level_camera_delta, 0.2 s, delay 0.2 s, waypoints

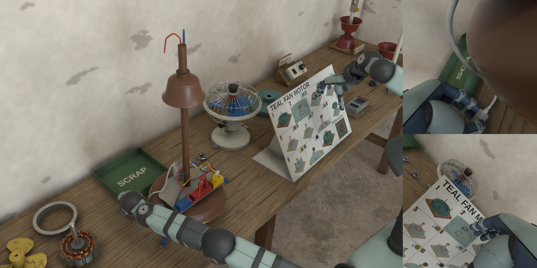R 416 747 1135, 0 100 0, -60 0 80, 81, tips 13 -10 103, 18 89 104, 3 90 105, -11 90 102. L -237 1047 926, -9 99 10, 34 13 -93, 7, tips 13 -29 104, 19 -49 105, 5 -49 105, -8 -34 53. Camera 1060, 0 61 79, 100 0 0

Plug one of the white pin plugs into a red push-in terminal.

R500500500500501500500 L500497500500500500493t502486495i499509497m500506497r500500498
